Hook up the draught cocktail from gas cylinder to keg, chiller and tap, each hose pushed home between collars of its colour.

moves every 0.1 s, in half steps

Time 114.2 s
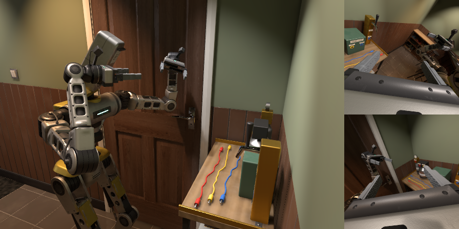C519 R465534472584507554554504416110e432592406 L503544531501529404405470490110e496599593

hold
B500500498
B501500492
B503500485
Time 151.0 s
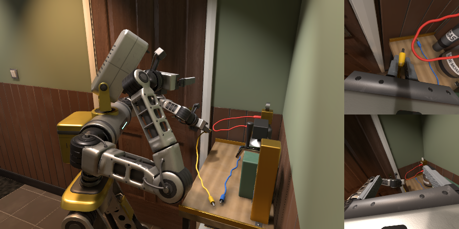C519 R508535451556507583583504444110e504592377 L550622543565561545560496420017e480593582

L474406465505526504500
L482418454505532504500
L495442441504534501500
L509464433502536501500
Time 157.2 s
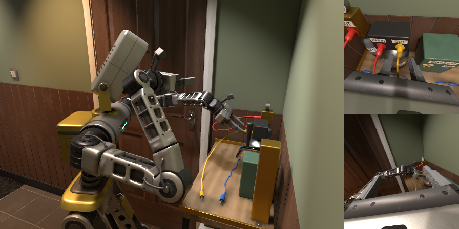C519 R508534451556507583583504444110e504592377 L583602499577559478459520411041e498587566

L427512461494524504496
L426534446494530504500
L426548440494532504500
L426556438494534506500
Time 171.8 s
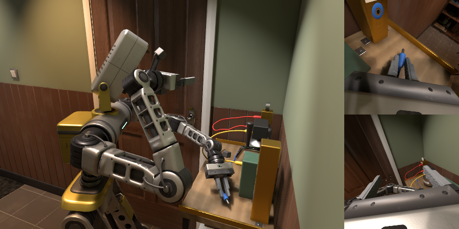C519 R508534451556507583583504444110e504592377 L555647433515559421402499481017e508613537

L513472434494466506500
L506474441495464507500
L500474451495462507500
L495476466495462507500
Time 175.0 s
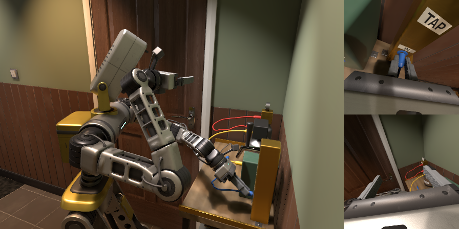C519 R507534452556507583583504444110e503592377 L571633422568558455465473411017e509614512

L538498490474498501500
L532498492474498501500
L521498495483498500500
L511498498492500499500
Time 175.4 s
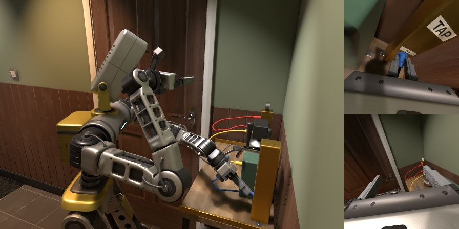C519 R507534451556507583583504444110e504592377 L572633421566555449466460415017e508617514

L502500501496500501500
L492500504497502501500
L490500505499502502500
hold
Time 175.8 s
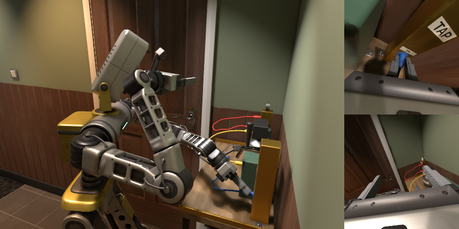C519 R508535451556507583583504444110e504592377 L572633422565555448466459415017e508618515

hold
hold
L497498501500500500500
hold
hold
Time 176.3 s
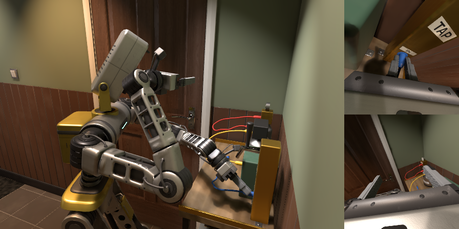C519 R508535451556507583583504444110e504592377 L572633422565555447466459415017e508618515

hold
L500500500
hold
hold
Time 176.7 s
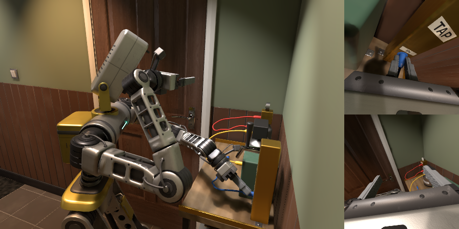C519 R508534451556507583583504444110e504592377 L572633422565555447466459415017e508618515

hold
L500500500500500500512
hold
L500500500500500500511
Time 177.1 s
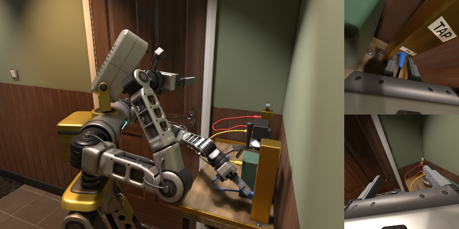C519 R508534451556507583583504444110e504592377 L572633421565555447466459415040e508618515

L491496507
L479488518502500501500
L468480535
L459470556502498501500
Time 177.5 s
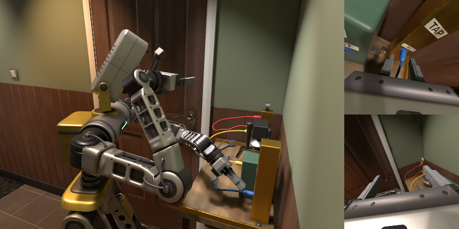C519 R508535451556507583583504444110e504592377 L567630427565555448466460415040e508618520

L456466576504496501500
L459468592504494501508
L464472602506492500500
L468474608506490500500
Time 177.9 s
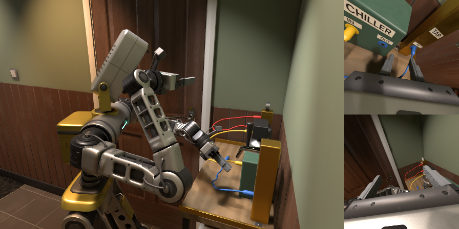C519 R508534451556507583583504444110e504592377 L558623447568557453470463412040e505618536

L470476608508492501500e478482588
L472478609508492501500e473476588
L474478610506492500500
L472478609506490500500
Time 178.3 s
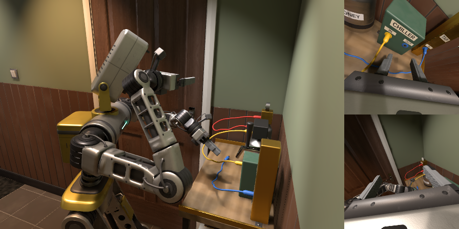C519 R508535451556507583583504444110e504592377 L552618471571559460476467409048e499614555

L470478608508490501500
L470478608508492501500
L470480608506492500500
L470484610506490500500
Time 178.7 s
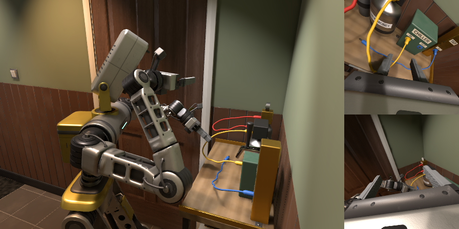C519 R508534451556507583583504444110e504592377 L545614494573561468482472406048e487608573

L473492611508490501500e408448580
L482502612508490501500e395440575
L498518607508490501500e399442558
L517536602509490499500
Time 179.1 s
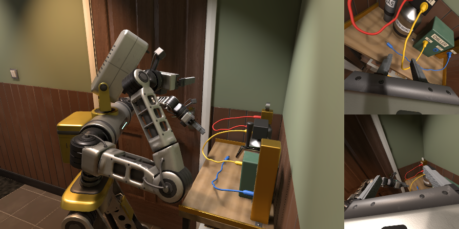C519 R508534451556507583583504444110e504592377 L542614515575562476488477403048e465597588

L536554589507490498500
L549566577507490498500
L560572564506490500500
L566576549506492500500
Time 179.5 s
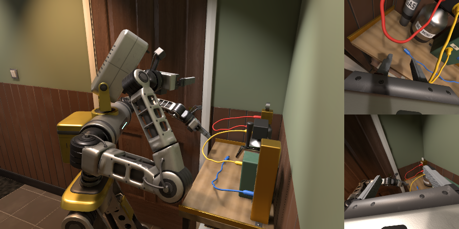C519 R508534451556507583583504444110e504592377 L554630534577563486496483402048e458595590

L567574532507492498500
L562568516509490499500
L551554488511488500500
L534536459513488500500
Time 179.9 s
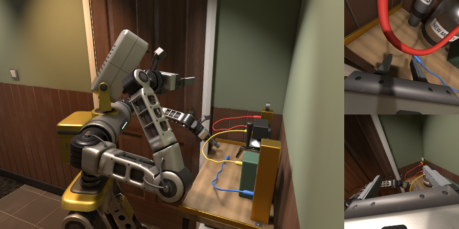C519 R508535451556507583583504444110e504592377 L566643535577563496503490401048e467606585

L518514436513488500500
L508500424514490503500
L508500431512492502500
L514506450508494503500
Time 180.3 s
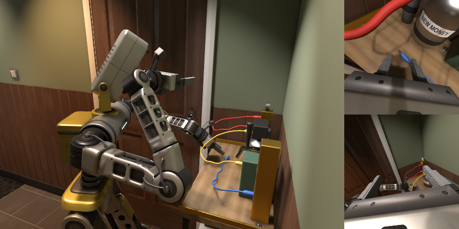C519 R508534451556507583583504444110e504592377 L568644522577564506509498400048e480617573

L514510473504496501500
L510508491
Le504494499
L502502501
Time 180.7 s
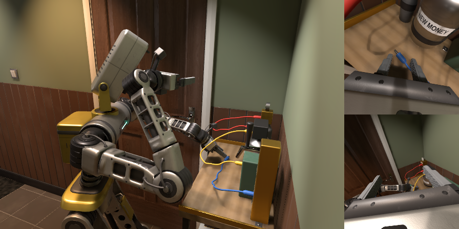C519 R508534451556507583583504444110e504592377 L570646518576564509511500401048e484619569

hold
hold
hold
L508506501
L518512502
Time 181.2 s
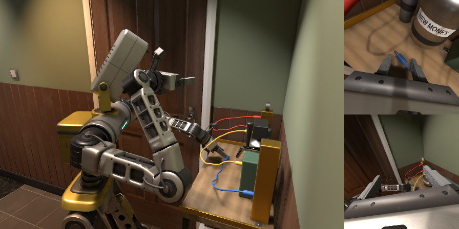C519 R508534451556507583583504444110e504592377 L572647518576564508511500401048e484618569

L522518504
L520522503
L515526501
L511524500
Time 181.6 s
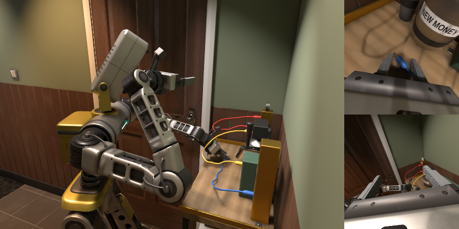C519 R508534451556507583583504444110e504592377 L576652519576564508511500401048e485620567

L506518502
L502512501
hold
hold
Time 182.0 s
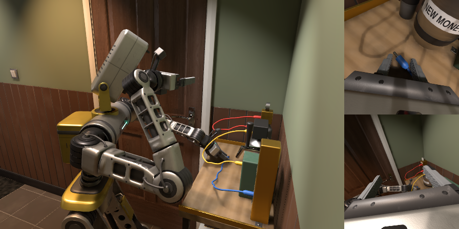C519 R508534451556507583583504444110e504592377 L576654519576564508511500401048e485621567

L500500500500500500460
L500500500500500500460
L500500500500500500460
L500498500500500500490
L500498500500500500490
L500500500500500500490
L500500500
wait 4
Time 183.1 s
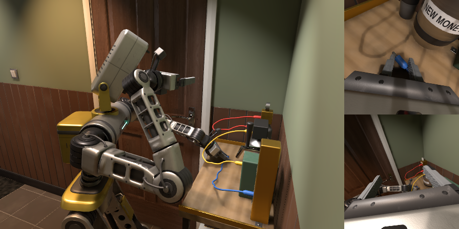C519 R508534451556507583583504444110e504592377 L576654519576565508511500401035e485621567

L500500500500500500510
L500500500500500500508
hold
hold
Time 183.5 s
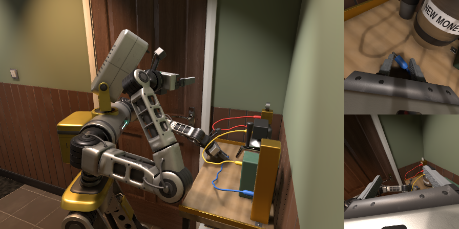C519 R508534451556507583583504444110e504592377 L576654519576564508511500401043e485621567

L497492501
L494476500
L485466499
L480470497
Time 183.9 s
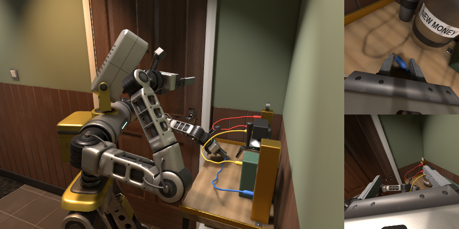C519 R508534451556507583583504444110e504592377 L575650519576564508511500401043e485619568

L480478497
L482486498
L487492500
L492498499
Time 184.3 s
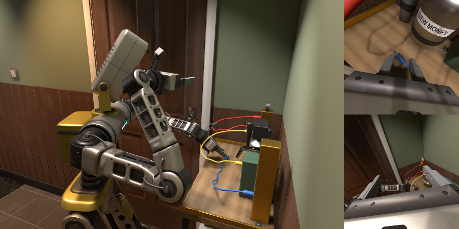C519 R508534451556507583583504444110e504592377 L571646518576564508511500401043e484618570

hold
L498500499
hold
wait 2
L509506503500500500506
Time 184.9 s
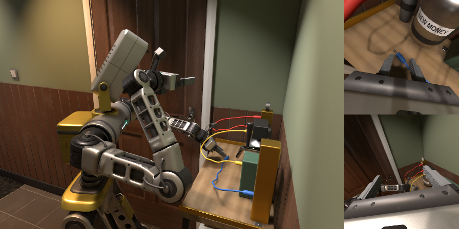C519 R508534451556507583583504444110e504592377 L570646518576565508511500401043e484618570

L520512505
L524518504500498500500
L522522504
L516526503
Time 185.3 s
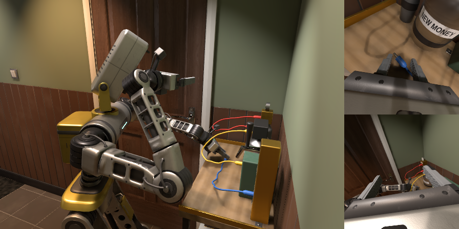C519 R508535451556507583583504444110e504592377 L574649519576565509512500401049e485620568

L510526501
L504520501501498498500
L502512501
hold
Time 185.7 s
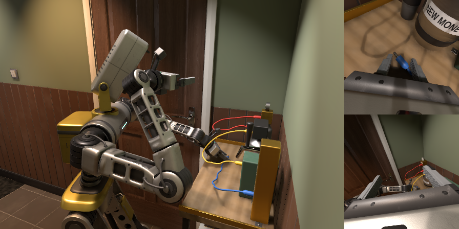C519 R508534451556507583583504444110e504592377 L576654519576564510513500401049e485621567

hold
L500500500500500500460
L500500500502500501460
L500500500502500501464
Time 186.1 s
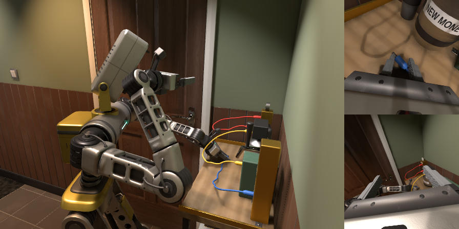C519 R508534451556507583583504444110e504592377 L576654520576564510513500401035e485621567

hold
hold
hold
L500500500500500500510
L500500500500500500508
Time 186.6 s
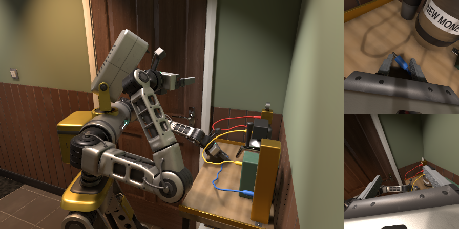C519 R508534451556507583583504444110e504592377 L576654519576564510512501401045e485621566

hold
hold
L498490499
L492474499
L486466497
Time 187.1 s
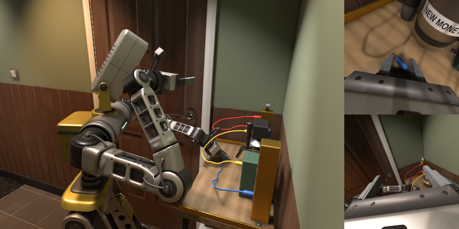C519 R508535451556507583583504444110e504592377 L576653519576564510512501401043e485621567

L482470498
L480478497
L482486498
L485494499
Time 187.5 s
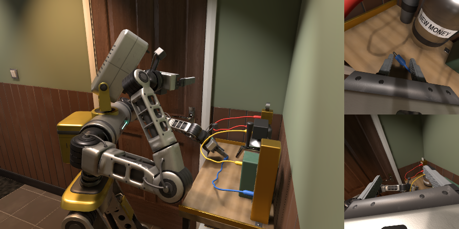C519 R508534451556507583583504444110e504592377 L571646519576564510512501401043e484619569

L492498499
hold
hold
L509504503500500500505
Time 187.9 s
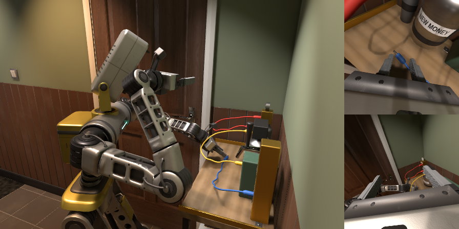C519 R508534451556507583583504444110e504592377 L570646519576564510512501401043e484619569

L518512504498498499500
L520518505
L518524504499498502500
L514526503
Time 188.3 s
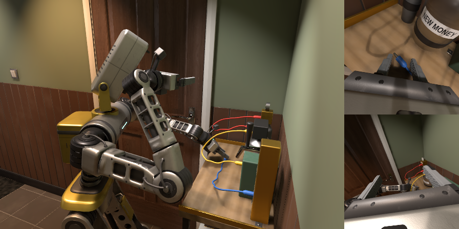C519 R508534451556507583583504444110e504592377 L574650520576564510514500401048e485620568

L510524501e503502497
L506518502
L502510501
L500506500
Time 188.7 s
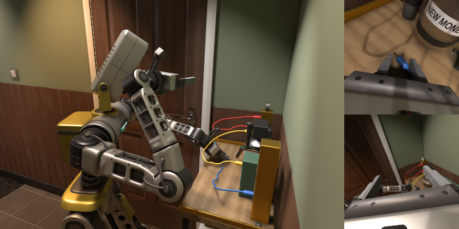C519 R508534451556507583583504444110e504592377 L575654520576565511514500401048e485621567

hold
hold
L500500500500500500460
L500498500500500500460
L500500500500500500460
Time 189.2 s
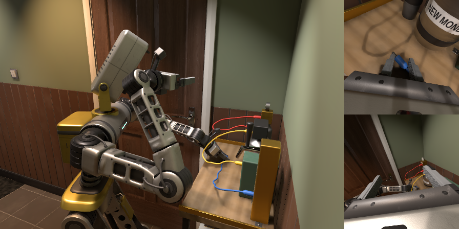C519 R508534451556507583583504444110e504592377 L575654520576565510514500401035e485621567

L500500500500498500490
L500500500500498500490
L500498500500500500490
hold
L500500500
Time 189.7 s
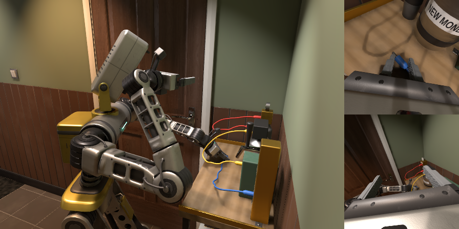C519 R508534451556507583583504444110e504592377 L575654520576565511514500401035e485621567

hold
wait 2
L500500500500500500510
L500500500500500500508
hold
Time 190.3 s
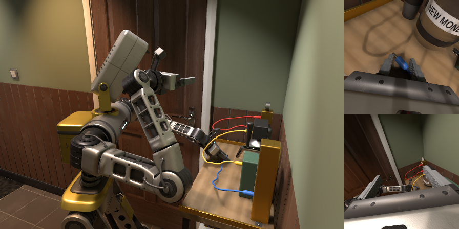C519 R508534451556507583583504444110e504592377 L575654520576565511514500401043e485621567

hold
L498490499
L492474499
L486466497
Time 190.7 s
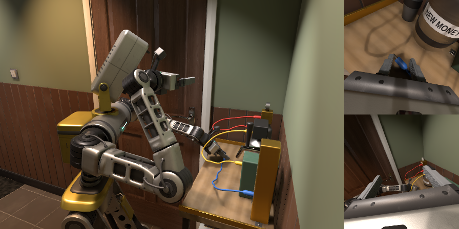C519 R508535451556507583583504444110e504592377 L575651520576565511514500401043e485620567

L482472498
L480480497
L482486498
L486492497
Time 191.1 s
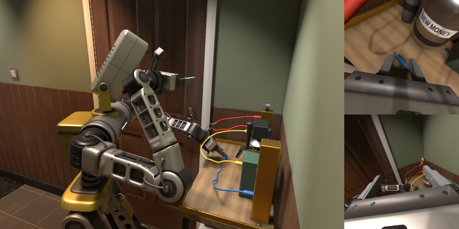C519 R508534451556507583583504444110e504592377 L570646519576565511514500401043e484619569

L492496499
hold
hold
hold
L508506501500500500505
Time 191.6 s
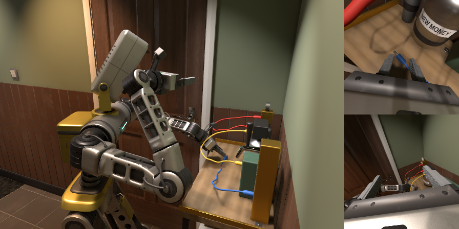C519 R508534451556507583583504444110e504592377 L570646519576565511514500401043e484619569

L516512503501498498500
L520520505
L518526504500498500500
L515526501
